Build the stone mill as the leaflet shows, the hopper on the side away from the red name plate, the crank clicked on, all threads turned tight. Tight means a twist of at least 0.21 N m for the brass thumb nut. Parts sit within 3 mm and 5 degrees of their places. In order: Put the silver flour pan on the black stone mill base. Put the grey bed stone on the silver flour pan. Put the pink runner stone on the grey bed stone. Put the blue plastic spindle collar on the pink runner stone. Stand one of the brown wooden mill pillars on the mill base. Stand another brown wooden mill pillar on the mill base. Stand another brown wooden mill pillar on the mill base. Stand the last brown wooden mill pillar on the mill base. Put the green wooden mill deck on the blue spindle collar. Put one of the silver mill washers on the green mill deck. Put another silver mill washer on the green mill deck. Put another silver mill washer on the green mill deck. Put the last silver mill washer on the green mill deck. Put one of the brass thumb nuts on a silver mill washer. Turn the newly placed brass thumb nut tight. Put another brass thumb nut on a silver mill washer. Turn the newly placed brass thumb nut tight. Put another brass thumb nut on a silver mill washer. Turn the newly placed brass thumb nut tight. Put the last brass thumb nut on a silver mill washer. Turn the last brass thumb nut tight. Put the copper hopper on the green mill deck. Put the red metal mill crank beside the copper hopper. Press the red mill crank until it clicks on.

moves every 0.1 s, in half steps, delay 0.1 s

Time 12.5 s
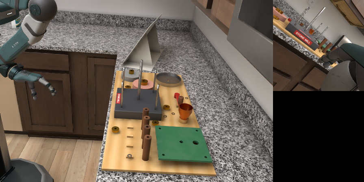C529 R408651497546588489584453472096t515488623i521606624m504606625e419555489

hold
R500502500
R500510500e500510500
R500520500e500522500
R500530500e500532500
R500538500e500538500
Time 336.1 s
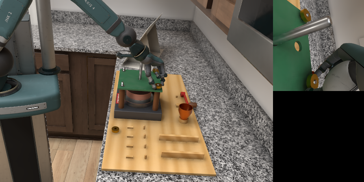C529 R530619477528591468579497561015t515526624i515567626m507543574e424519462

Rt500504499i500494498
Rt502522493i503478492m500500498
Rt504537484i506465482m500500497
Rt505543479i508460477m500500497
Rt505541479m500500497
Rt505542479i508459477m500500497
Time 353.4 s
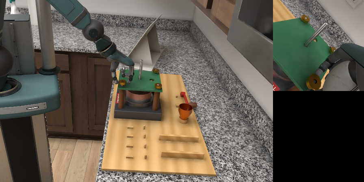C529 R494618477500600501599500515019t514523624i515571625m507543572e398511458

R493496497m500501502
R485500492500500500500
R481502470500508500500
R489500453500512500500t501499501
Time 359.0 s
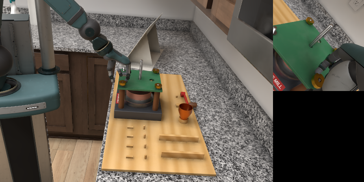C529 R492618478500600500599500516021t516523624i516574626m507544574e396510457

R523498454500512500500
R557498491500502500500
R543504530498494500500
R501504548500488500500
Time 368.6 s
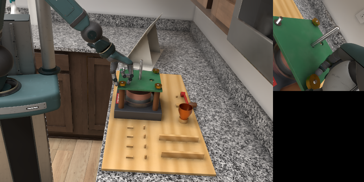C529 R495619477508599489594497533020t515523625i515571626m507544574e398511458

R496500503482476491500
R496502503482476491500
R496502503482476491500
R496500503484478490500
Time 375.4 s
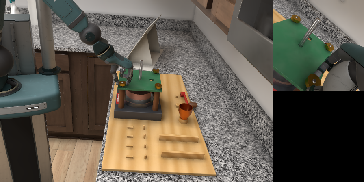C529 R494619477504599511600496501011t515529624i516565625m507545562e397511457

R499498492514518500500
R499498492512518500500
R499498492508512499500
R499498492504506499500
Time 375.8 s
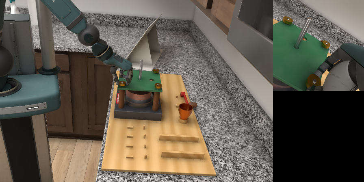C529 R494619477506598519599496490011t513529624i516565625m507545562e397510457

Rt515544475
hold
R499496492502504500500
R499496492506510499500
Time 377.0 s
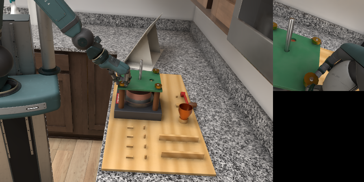C529 R494619475513594532596496471009t517530624i515564625m507545562e396510457

hold
R500500502500500500500
hold
hold
hold
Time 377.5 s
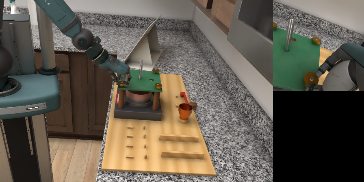C529 R494619475513594532596496471009t517531624i515564625m507545562e396510457

Rt510536482i507466483
Rt505516495i503485495
Rt500499500i500501500
Rt500497500i500503500
Rt501496500i500504500
Rt501492500i500507500m500499504
Rt500492500i500507500m500498507
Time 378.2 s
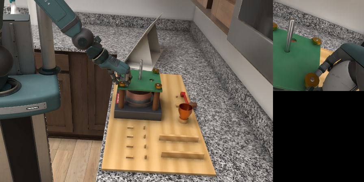C529 R494619476513594532596496471014t516527624i515568625m507545562e396510457

Rt499495500i500502500m499499508
Rt499499500m499499507
Rm500500505
Rm500500502
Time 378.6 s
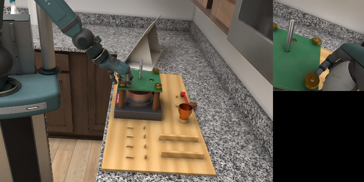C529 R494619476513594532596497471022t516521624i515572625m506543572e396510457

Rm500501502
hold
R502498502494492501500
R505496503484482502500
R505496505480476503500
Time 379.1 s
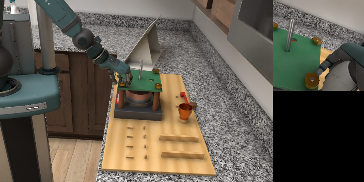C529 R494619476512594531596496472022t515521624i515572625m506544574e396510457

R503496506479476505500
R503498504478474503500
R503498504478472501500
R501498506478472501500
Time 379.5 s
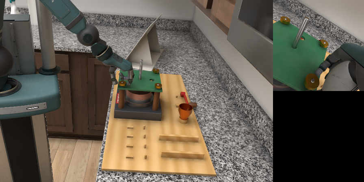C529 R494618476505598518600496491022t515521624i515572625m506544574e397510457

R499500506478472499500
R499500506479472497500
R499500506479470497500
R499500504479470497500
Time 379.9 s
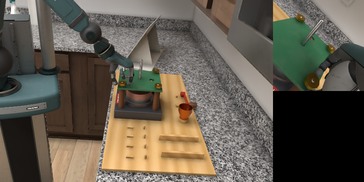C529 R494618476504600503599496512022t515521624i515572625m506544574e398511457

R499500504479470495500
R497500505479472493500
R497500505481472493500
R497500505480472491500
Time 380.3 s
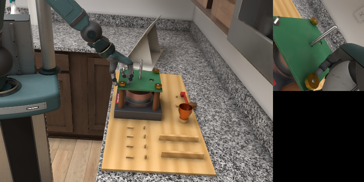C529 R494618477508599488594496534022t515521624i515572625m506544574e397511458

R497500505480472491500
R497500505482474491500
R497500505482476489500
R494502503482476489500
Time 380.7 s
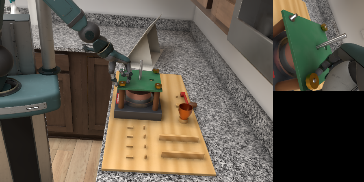C529 R494618477518596477585497553022t515521624i515572625m506544574e397510458

R494502503484478488500
R496500503488486490500
R498500500495494495500
R500500500
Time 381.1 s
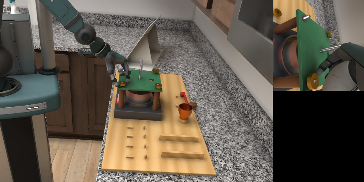C529 R494618477530591470576497565022t515521624i515572625m506544574e395510458

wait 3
R500500502
hold
R500502502
R500500502500500500500
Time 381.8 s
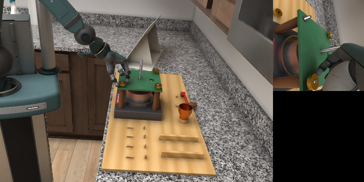C529 R494619477530590470575496565022t515521624i515572625m506544574e395510458

R500500500
hold
Rt500504500i500496500
hold
Ri500495500
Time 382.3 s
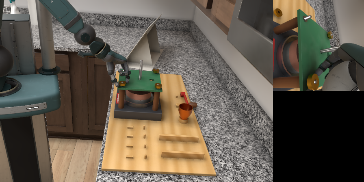C529 R494619478530590470575496566021t515522624i515571625m506544574e396510458

Rt500503501i500495500
Ri500498500
Rt500503500i500501500
Rt500504499i501494499
Rt501521493i503477492m500500498
Rt503536485i506462483m500500497
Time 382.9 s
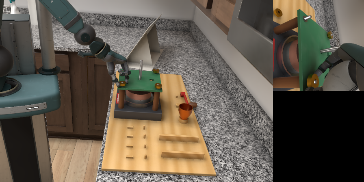C529 R494619478530590470575496566014t516527624i516567626m506544574e396510458

Rt505542480i508458477m500500497
Rt506541480m500500497
Rt507542479m500500497
Rm500500497
Rm500500497
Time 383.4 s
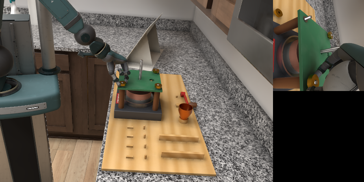C529 R494619478531590470575496566011t514528624i516565625m506544569e396510458

hold
Rt508542479m500500497
hold
R500498498m500500497
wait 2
R501498496505506503500m500501499
R501496496509512509500
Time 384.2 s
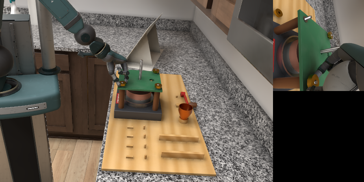C529 R494619478530590470575496566011t514528624i516565625m506544564e396510458

R503496495512516510500
R503496495511516508500
R503496495511518508500t510542478
R503496493513518508500
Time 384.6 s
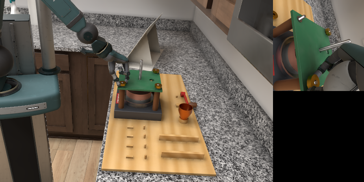C529 R494619478522594474581497558012t512528624i516565625m506545563e396510458

R503496493513518506500
R503496493511518506500
R503496491507512505500t514543478i507461479
hold
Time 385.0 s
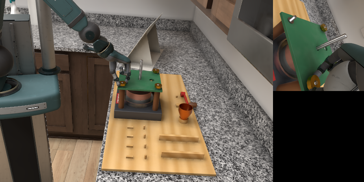C529 R494619478515597481588496547012t509528624i516564625m506545563e397511458

hold
Rt512534487i504469486
Rt504512497i501489497
Rt500499500i500501500
Rt499497500i499503500
Rt499496499i499505500
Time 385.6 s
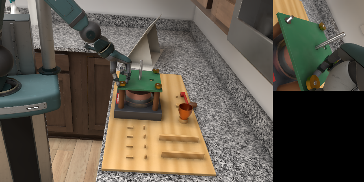C529 R494619478514597481589496546015t510525624i517566625m506545563e397510458

Rt503493500i499508500m500499505
Rt504496500i498508500m500500506
Rt505499500i499502500m500500506
Rt503501500m500500506
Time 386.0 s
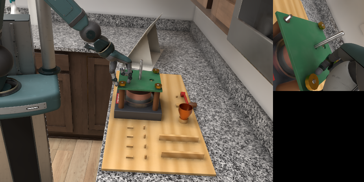C529 R495618477513597481589497545024t512520624i515574625m506544568e397510458

Rm500499505
Rm500499504
hold
hold
R498492500
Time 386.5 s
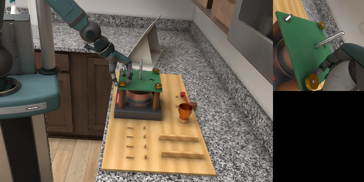C529 R495618477513597481589497545022t514521624i515572625m506543574e397510458

R500484500
R500474500
R500470500
R498476500
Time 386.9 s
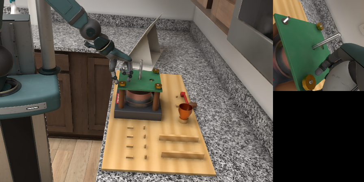C529 R495615477513597481589497545022t514521624i515572625m506543574e395510457

R500484500
R500492500
hold
hold
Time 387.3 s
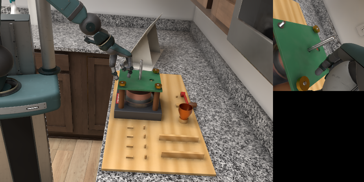C529 R494612477513597481589497545022t514521624i515572625m506543574e392510457

hold
hold
hold
R500502502
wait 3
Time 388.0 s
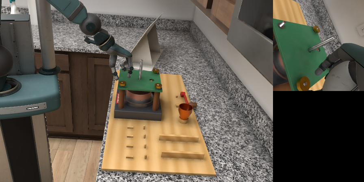C529 R494612477513597481589497545022t514521624i515572625m506543574e393510457

B500500499
B499500491
B497500475
B495500458
R500498498500502500500 B493500444
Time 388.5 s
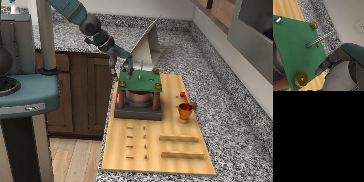C529 R495612473512597481591497541022t514521624i515572625m506543574e392510457

B492500435
R499500498 B492501430
B492501432
B492500440
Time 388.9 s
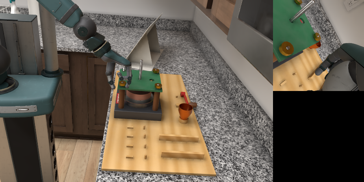C529 R493612457509597479597497525022t514521624i515572625m506543574e389510458

R498500501500500500500 B494500452
R499500503 B496500466
B498500483
B493500496
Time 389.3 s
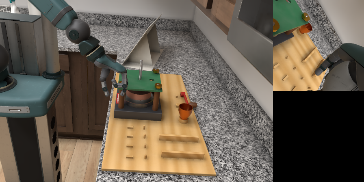C529 R489612442506597478599497510022t514521624i515572625m506543574e386510459

R501500502 B479500501
B463500501
R500498509 B451500501
B447500500
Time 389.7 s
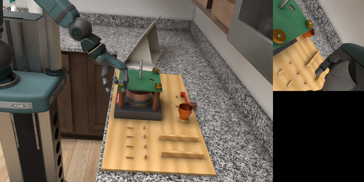C529 R489612453506598478599497510022t514521624i515572625m506543574e387510467

B450500500
B460500499
B475500500
B490500502
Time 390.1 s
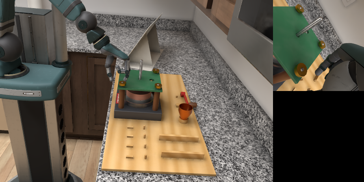C529 R491612473506597478599497510022t514521624i515572625m506543574e388510488

B498500513
B498500530
R500500504 B495500549
B493500561
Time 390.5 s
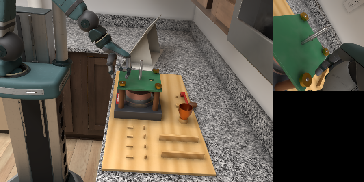C529 R492612477506598479599496514022t514521624i515572625m506543574e389510491

R501500502 B492500568
R500500500 B492500569
B492500566
B493500556
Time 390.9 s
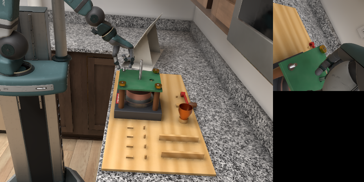C529 R495612502510598480595497532022t514521624i515572625m506543574e392510496

B495500543
B497500526
R499500496
hold
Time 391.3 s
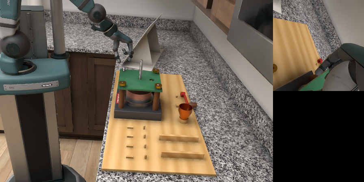C529 R495612520513597482589497545022t514521624i515572625m506543574e393510500

hold
hold
hold
R501514506502502502500t501499500i500501500
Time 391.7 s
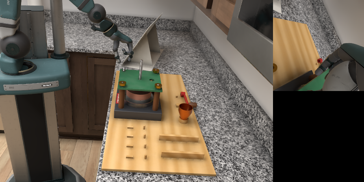C529 R495612520513597482590497544022t514521624i515572625m506543574e393510500

R504534514505504503500
R506564527509508507500
R510586537513512508500
R509600543516514510500
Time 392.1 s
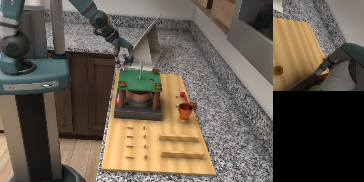C529 R495619522510598485591497542023t515520624i515573625m506543574e399511501

R509600543516514510500
R506588539515514508500
R505570532513512504500
R503546522509508503500
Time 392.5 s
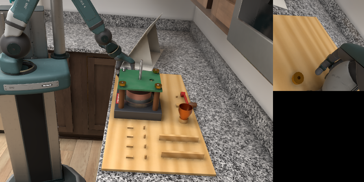C529 R497641532501600497595500531023t515520624i515573625m506543574e418517507

R502528514504504501500
R499512508502502502500
R498504502
hold
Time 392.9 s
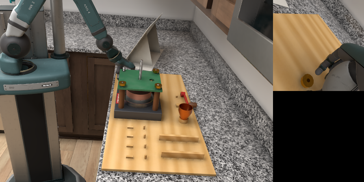C529 R498646535500600500596501528023t515520624i515573625m506543574e424520510

hold
R506508501
R511520502500500498500
R515530504
R517534505
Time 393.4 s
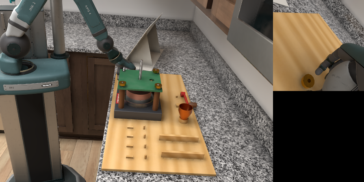C529 R499648535500600500596500528023t515520624i515573625m506543574e427521510

R511530504
R504520501
R500508500
R500502498
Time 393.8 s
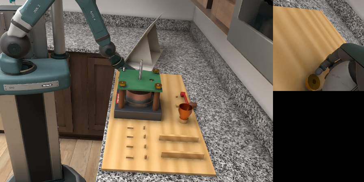C529 R501655536500600500596500528023t515520624i515573625m506543574e432525512

hold
hold
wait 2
R498498502
hold
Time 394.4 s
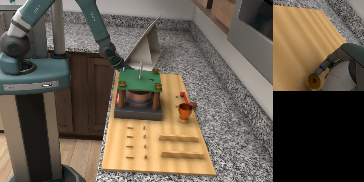C529 R501655536500600500596500528023t515520624i515573625m506543574e433526512

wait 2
Rt500504500i500496500
hold
Ri500496500
Rt500503500i500496500
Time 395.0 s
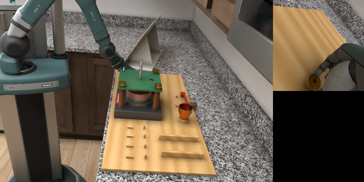C529 R501655536500600500596500528018t515523624i516570625m506543574e432525512

Rt500503500i500496500
Ri500496500
Rt500503500i500496500
Rt500503500i500501500
Ri500497499
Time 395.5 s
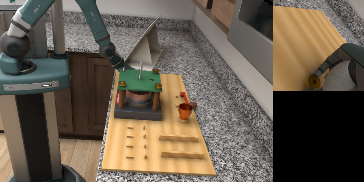C529 R501655536500600500596500528014t516526624i516566626m506543574e432525512

Rt500507499i501492498m500500497
Rt500510498i501488497
Rm500500497
Rt501512497i501488497m500500497
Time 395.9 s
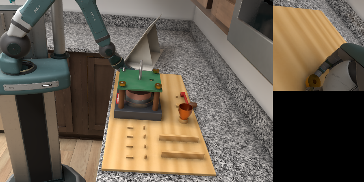C529 R501655536500600500596500528012t515527624i515565625m507544572e432525512

Rm500500497
Rm500500497
Rm500500497
hold
R500494500m500500497
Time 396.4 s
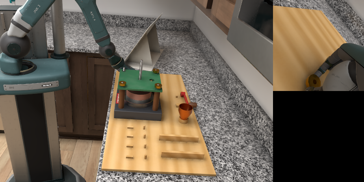C529 R501655536500600500596500528012t515527624i515565625m507544568e432525512

R500484500
R500466500m500500497
R498444500
R498422500
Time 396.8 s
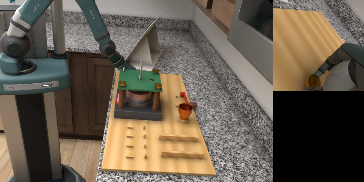C529 R501651536500600500596500528012t515527624i515565625m507544565e430524511

R498404498m500501499
R499396492500502500500
R495394483500504500500
R491400467500508500500
